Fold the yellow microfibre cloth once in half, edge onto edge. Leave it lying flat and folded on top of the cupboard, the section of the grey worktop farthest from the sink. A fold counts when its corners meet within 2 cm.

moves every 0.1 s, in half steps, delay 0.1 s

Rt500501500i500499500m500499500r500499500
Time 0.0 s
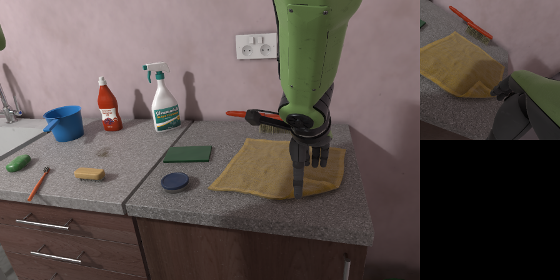C525 R540585382500600500544500590096t515488623i521606624m504606625r487607622e515480317

R501490512501504502500t500509501i500491501m500491500r500491500
R505476531501510504500t500512501i500487501m500488500r500488500
R510462552501516504500t500515501i500486501m500488500r500488500
R513452569501520504500t500513500i500488500m500488500r500488500
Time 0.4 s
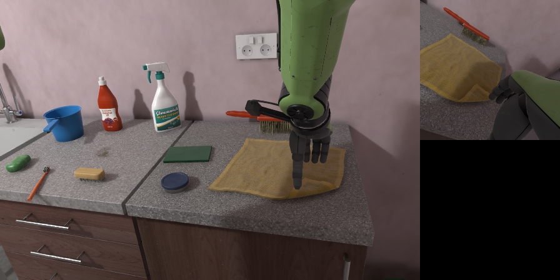C525 R541581387498600501550501587078t515500624i521592626m504595625r488595622e518475323

R513446579501520504500t500512500i500489500m500488500r500488500
R515444583502520503500t500512500i500489500m500488500r500488500
R515444583506520501500t500512500i500488500m500488500r500488500
R515442583510520500500t500510500i500488500m500488500r500488500
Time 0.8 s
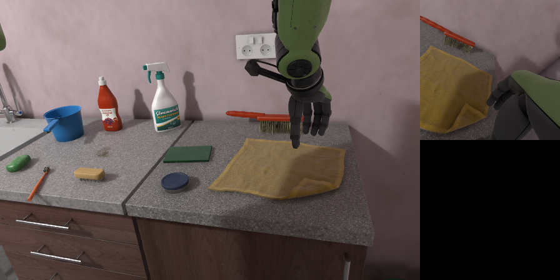C525 R544569405496600503562500578048t515515624i521578626m504580625r488580622e522461343

R514442581513520501500t500508500i500494500m500495500r500495500
R514440581514520502500t500502500i500496500m500495500r500495500
R514442581515518504500t500503500m500497500
R515442578514516505500i500497499m500498499
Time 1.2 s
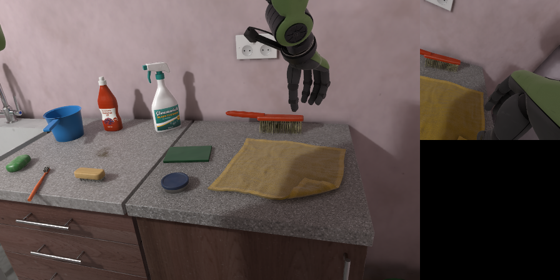C525 R547558421496599512572495570034t515522624i521571626m504572625r488572622e521453355

R513448569514514505500t501509498i500494498m500497499
R511456556511512505500t500501500i500501500m500499500
R507472537507506503500i500502501
R503488515503502500500
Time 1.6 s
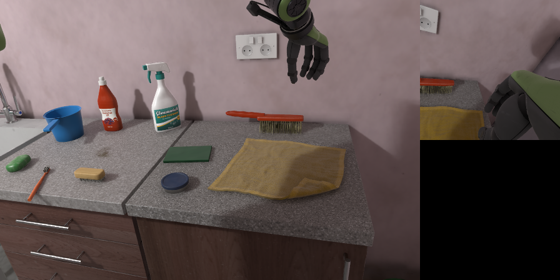C525 R550548435494598521578492562027t515526624i521568625m504570625r488571622e518446368

R501496502i500501500
hold
hold
hold
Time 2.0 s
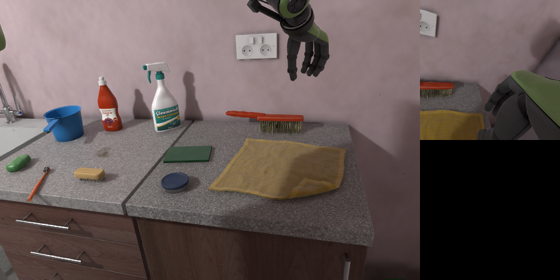C525 R550547436494597522578491562030t515524624i521570625m504570625r488571622e517445369

hold
R498506501
R500516500e500516500
R500526500e501528494
R500536500e500538497
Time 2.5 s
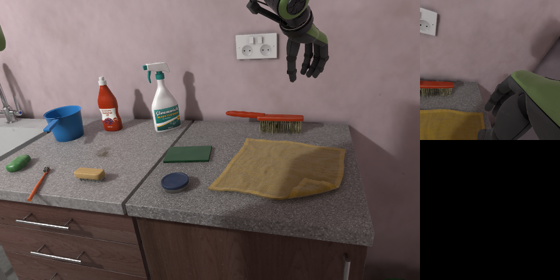C525 R550550436494597522578491562030t515524624i521570625m504570625r488571622e517448369

R500542500e500540503
R500552500e499546508
R498556501e498548511
R500552503e499546508
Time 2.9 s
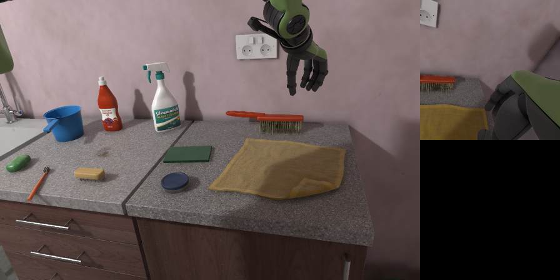C525 R550560436494598521578492561030t515524624i521570625m504570625r488571622e517458370

R501546502e500544503
R502548499e500546500
R499546498e500546500
R500546500e500544500
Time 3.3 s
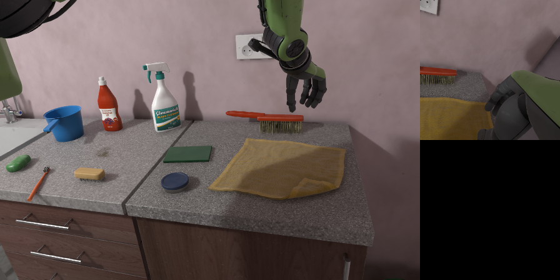C525 R550569436494598521579492561030t515524624i521570625m504570625r488571622e517465371

R500546500e500544500
R500546500e500544500
R500548500e500546503
R500546500e500544503
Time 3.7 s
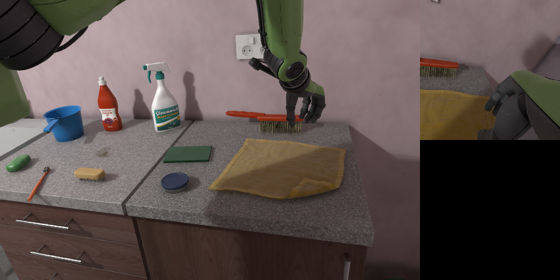C525 R550580436494598521579492561030t515524624i521570625m504570625r488571622e517478370

R500548500e500544503
R500546500e500544500
R501544502e500544500
R498546501e500544503
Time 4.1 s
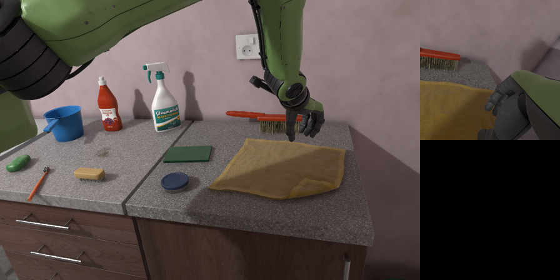C525 R550590436494598521579492561030t515524624i521570625m504570625r488571622e517488370

R498546501e500544503
R500546500e501544502
R500544500e500544497
R500538500e501542492
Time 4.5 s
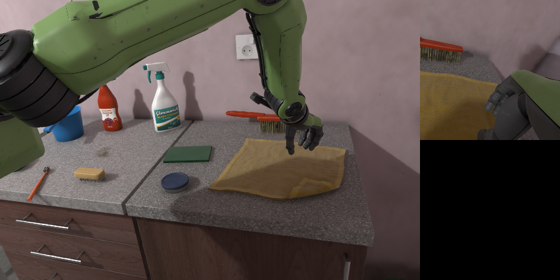C525 R550598436494598521579492561030t515524624i521570625m504570625r488571622e517495370

R500526500e501532492
R500514500e499518496
hold
hold
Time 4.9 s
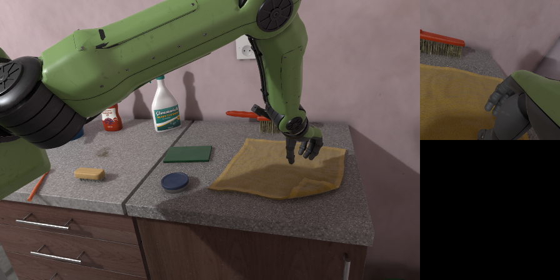C525 R550605436494597522578491562030t515524624i521570625m504570625r488571622e517502369

R500502500t500501500r500499500
R503518500494498499500t500505500i500491500m500491500r500490500
R505534504488496497500i500490500m500490500r500490500
R505536506486496498500t500505500i500495500m500495500r500494500
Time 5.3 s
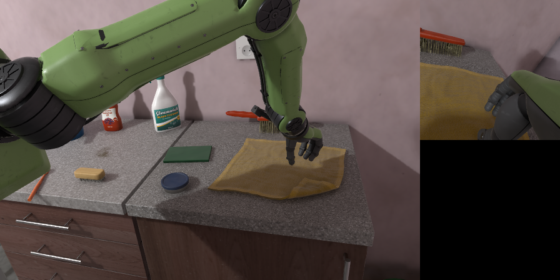C525 R551606436494598520578492562027t515526624i521568625m504568625r488568622e517503371

R505530506489496498500t500504500i500496500m500496500r500497500
R503516500t500504500m500498500
R500506497t500500499i500499500m500499500
Rt500506498i500496499m500498499
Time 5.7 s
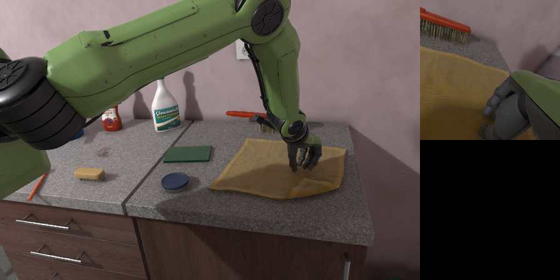C525 R552612436495599512576496565013t515532625i521560626m504560625r488560622e516505378

Rt500502500i500499500m500499500
Rt500504499i500497499
R498504501499500498500t501508498i500495498m500498499
R498510501t500499501i500501500m500501500
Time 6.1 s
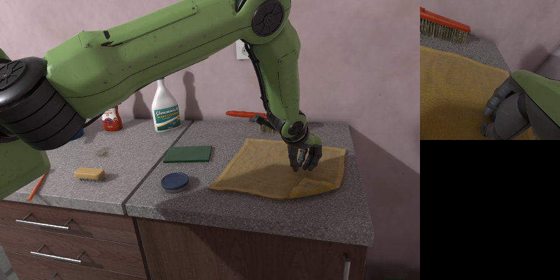C525 R552612436495599512576496565009t515535624i521558625m504559625r488560622e516506378

R500512500497500500500
R501510502
R500512500498502501500
R499512498498502501500
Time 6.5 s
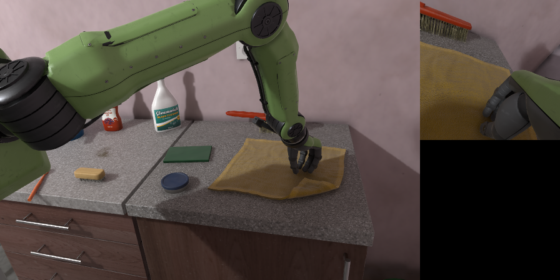C525 R552615436496599510576497564010t515534624i521559625m504560625r488560622e516507381

R500512500
R501510502497500500500
R498512501
R500500500500500500500
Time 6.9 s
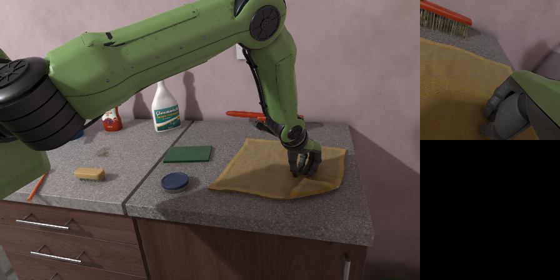C525 R552617436495599509577498564010t515534625i521559625m504559625r488560622e515508383

Rt500501500
R500502500
hold
Rm500501501
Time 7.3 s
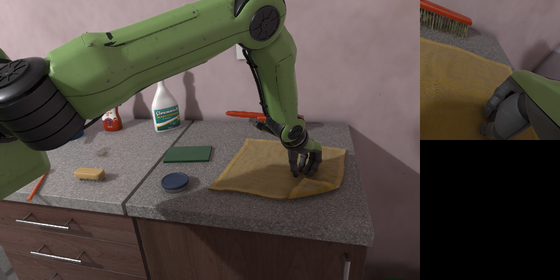C525 R552617436495599509577498564010t515534625i521559625m504559625r488560622e515508382

hold
Rm500501501
R497496500
R498492497
R501494484503500500500
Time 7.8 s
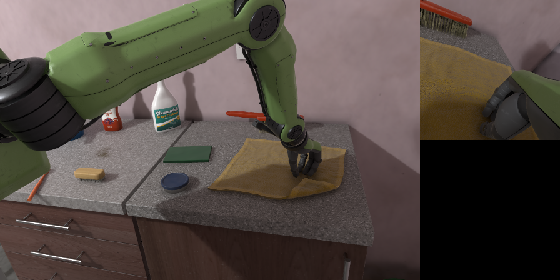C525 R552616436495599509577498564009t515535625i521559625m504560626r488560622e516508381

R505496469503502500500
R508500460503504500500m500499500
R510500456503504500500
R508500457503504498500
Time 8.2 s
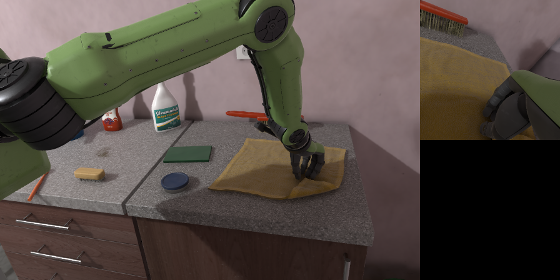C525 R553616430495599511578497562010t515535625i521559625m504560626r488560622e519508372

R507502455504504495500
R507500455504504495500
R507500455504504492500
R506500456505504489500
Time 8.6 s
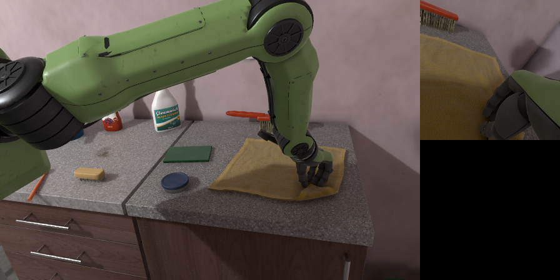C525 R554616421498599514579493561009t515535625i521559625m504559626r488560622e521510361

R506500456503504488500
R506500456502506486500
R506498456502506482500
R506498456499508481500t500499500
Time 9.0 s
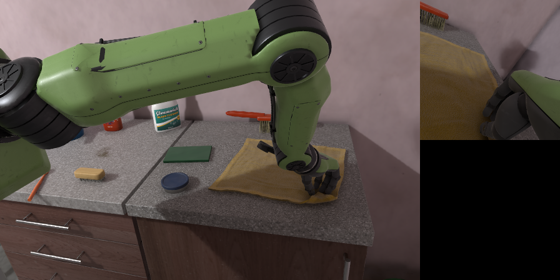C525 R556616412508598517580484557009t515535625i521559625m504559626r488560622e522515346

R505498459499510481500
R502486469502516482500
R499472478506522481500
R496460488509524481500
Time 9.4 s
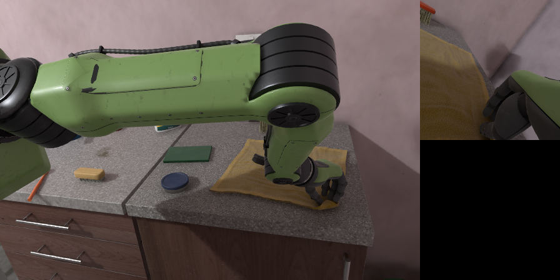C525 R558615404523596516582472551010t515534625i521559625m504559626r488560622e520523332

R493454493510524483500
R488452501512522486500
R485452506513518491500
R489468508508510494500
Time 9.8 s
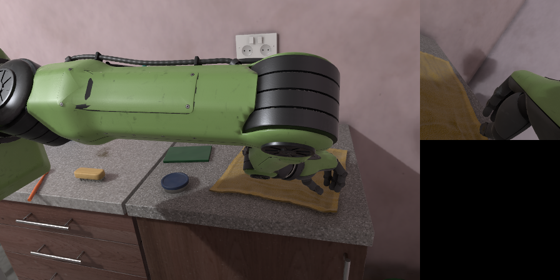C525 R556604402539590518585457532010t515534625i521559625m504559626r488560622e519527325

R495488504503504498500
hold
hold
R506500518507492507500t500497500i500504501m500503500r500503500
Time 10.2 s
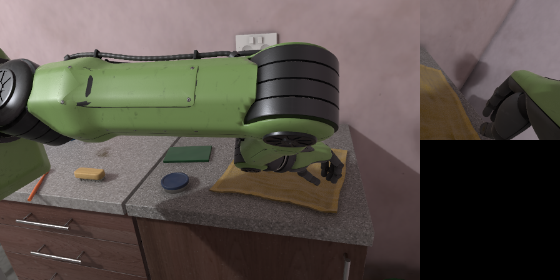C525 R555601403541589519585455528010t515534625i521559625m504559626r488560622e519525327

R508496539514482512500t500489500i500512501m500512500r500511500
R504492549518476511500t500487500i500514500m500512499r500512500
R493490552519476506500m500510500r500510500
R475492550514478499500m500505500
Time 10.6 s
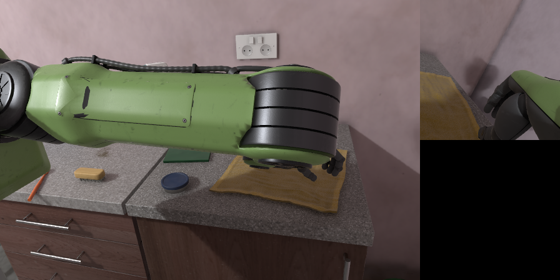C525 R556600411531589533584458534032t515523625i521571626m504570625r487571622e515539319

R456494549507482493500
R444496543497490490500
R441496535489498488500
R440496523480502490500
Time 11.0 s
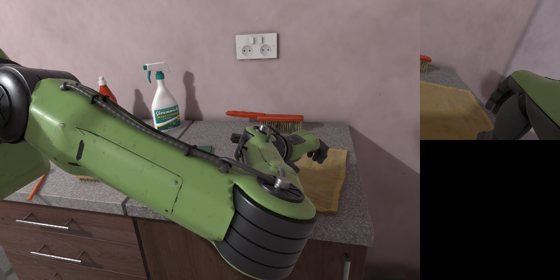C525 R546599420532587538578453541038t515520625i521574625m504574626r487574622e505568318

R440496516475504493500
R441494513472502498500
R441492511468500503500
R439494512467498506500
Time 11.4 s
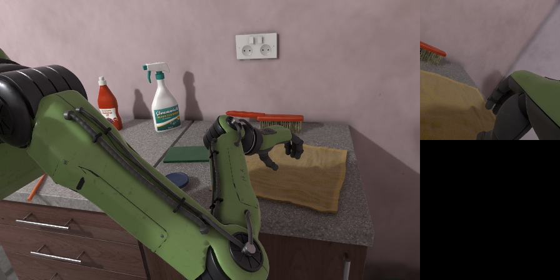C525 R536598423536591523577457547038t515520625i521574625m504574626r487574622e497585328

R441496513468494511500
R439500517471488514500
R437506519473484514500
R435512520478480514500
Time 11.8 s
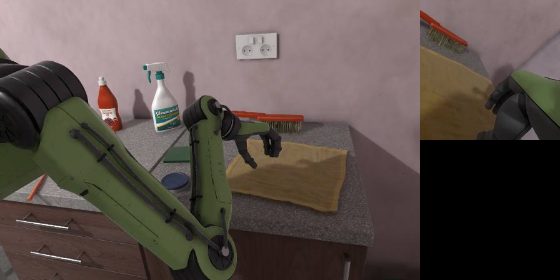C525 R522597426528596503577475558038t515520625i521574625m504574626r487574622e487598348

R431520520482476513500
R428532523487472512500
R426540521491472511500
R434540518497476510500
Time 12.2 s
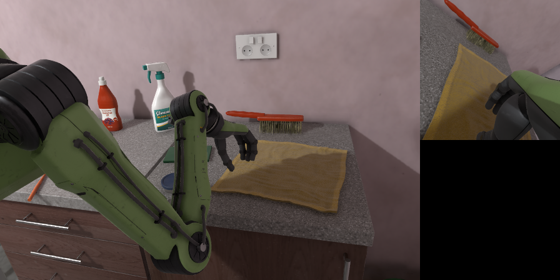C525 R507602430519598494567492574038t515520625i521574625m504574626r487574622e476605360

R448534513499480506500
R469520505500488503500
hold
hold
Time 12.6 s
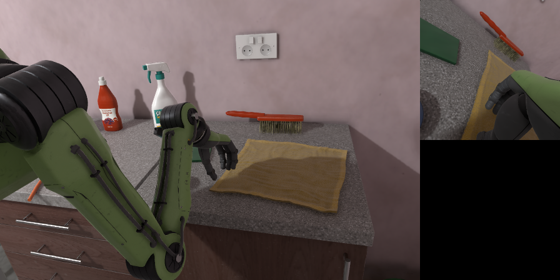C525 R496609432515599495556496583038t515520625i521574625m504574626r487574622e465609360

hold
hold
hold
R498500501
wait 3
R499514498500500500500
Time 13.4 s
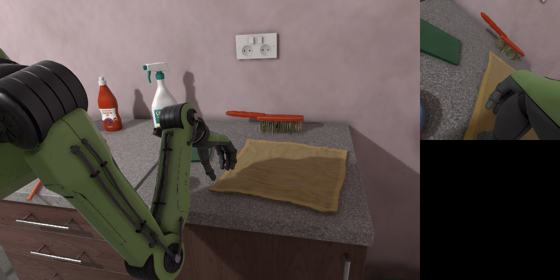C525 R496609432514599495556496583038t515520625i521574625m504574626r487574622e464609360

R498530497
R496534495500498500500
R498530497
R498524501
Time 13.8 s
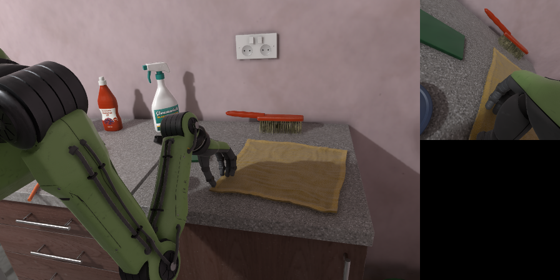C525 R496615432514599495555496584038t515520625i521574625m504574626r487574622e462610356

R498518501500500500500
hold
R500508500500500500500
hold
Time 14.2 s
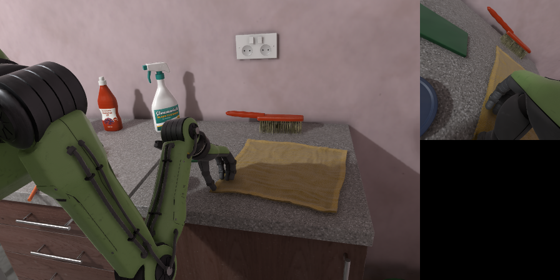C525 R495617432514599496554496584038t514520624i521574625m504574626r487574622e461611355

R502506499
Rt502505500i500496500m500495500r500495500
R503506500t501506500m500494500r500494500
R505506504i500495500m500494500r500494500
R505506506t501505500i500495500m500494500r500494500
R505506506t501504500i500495500m500494500r500494500
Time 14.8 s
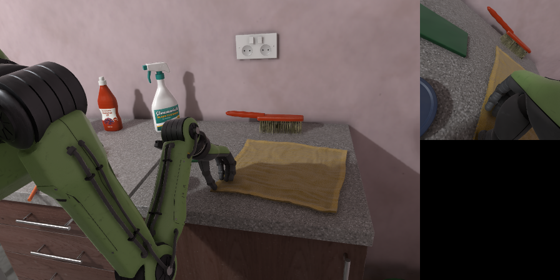C525 R496617432514599495554496584028t514525624i521569625m504567626r487568622e461610355

R505506504t502504500i500495500m500494500r500494500
R505506504t502505500i500495500m500494500r500494500
R505506504i500495500m500494500r500494500
R504506505t501505500i500495500m500494499r500494500
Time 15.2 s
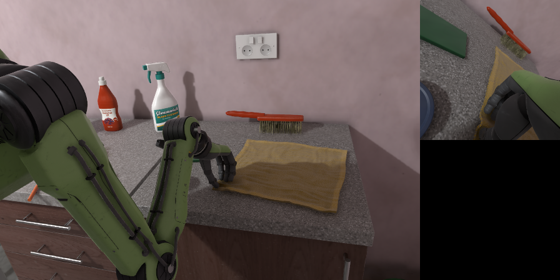C525 R496617433514599496554496584020t514528624i521564625m504561626r487561622e461610356

R504506505t501505500i500495500m500494499r500494499
R504506505t501505500i500495500m500494500r500494499
R505506504t501505500i500494500m500495500r500494500
R506506505t501506500i500494500m500495500r500495500
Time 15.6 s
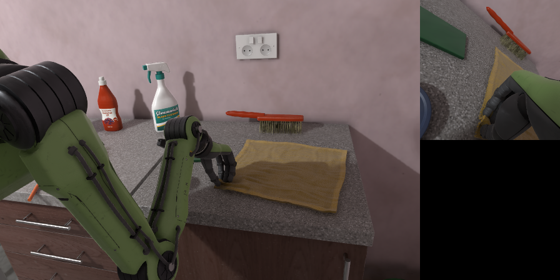C525 R497617434514599496554496584008t514533625i521558626m504553626r487552621e462610357

R506506505t501506500i500494500m500494500r500495500
R504508505t501502499i500493499m500495499
R502508503t502502499i500492498m500496499
Rt503517495i499491496m501495497
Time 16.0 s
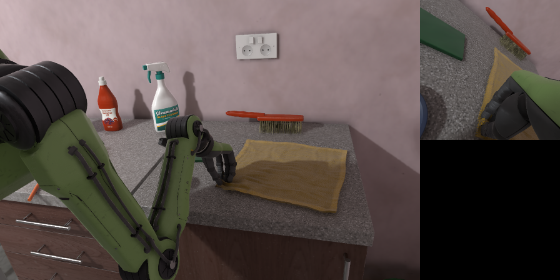C525 R498617435514599496554496584003t513532625i521552626m504549626r487547622e462610358

Rt505529490i498486494m501493496
R503504500t506537484i498482491m501490494
R505490506
R509470516
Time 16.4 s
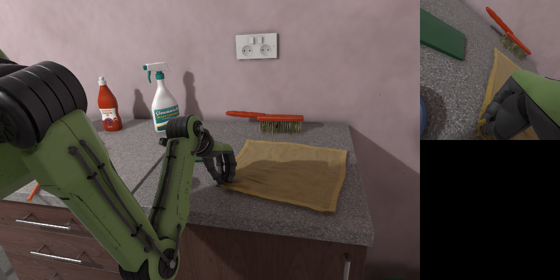C525 R498617436514599496555496584000t513536625i520551626m504550626r487547622e463610359

R511446529498502501500
R513428535
R517422544500502503500
R522424554
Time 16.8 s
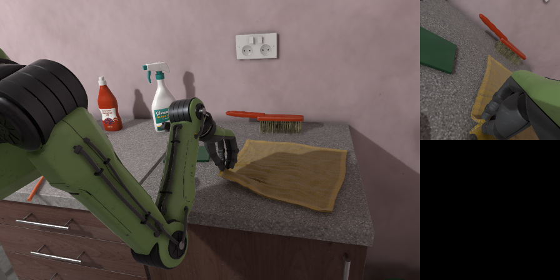C525 R501604442513599495555497583000t513536625i521550625m504550627r487547622e468605375

R528438566502502503500
R532456578504502505500
R535478586502500506500
R535494589502498506500
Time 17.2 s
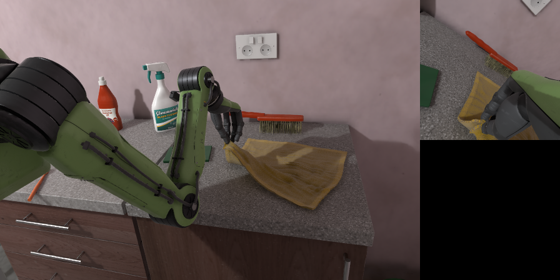C525 R506593455510599496557498582000t513536625i521550625m504550627r487547622e472598388

R534504584502498506500
R528508573
R516506543
R506502515503500500500
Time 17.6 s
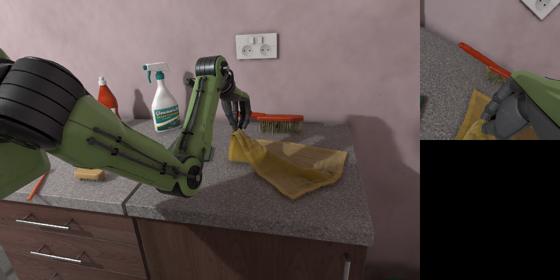C525 R513593474506600496556500583000t513537625i521550625m504550627r487547622e474588401

hold
hold
hold
hold
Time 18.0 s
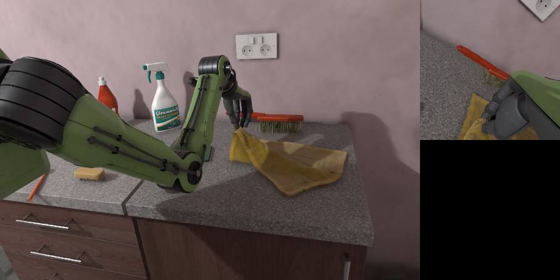C525 R514593474506600497556499583000t513537625i521550625m504550627r487547622e474588401

hold
R501502502
R505512521
R509526540501498502500
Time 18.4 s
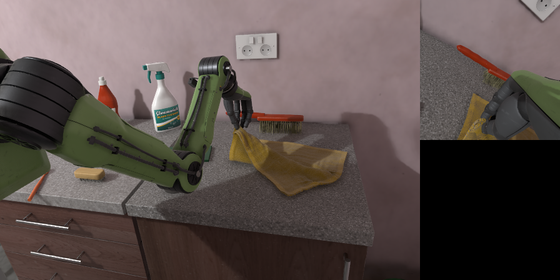C525 R514594475506600497556499583000t513537625i521550625m504550627r487547622e474588401

R512544548501498502500
R516554545501498502500
R515560534
R510560525501500502500
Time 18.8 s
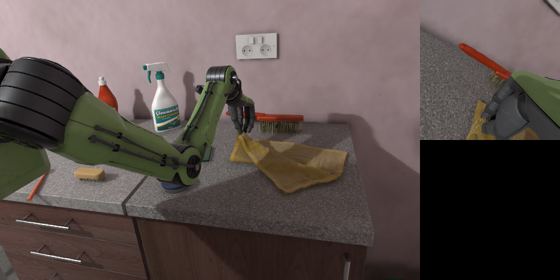C525 R517605485504600498554500584000t513537625i521550625m504550627r487547622e474586405

R507550517
R504536512500500500500
R502520506
hold
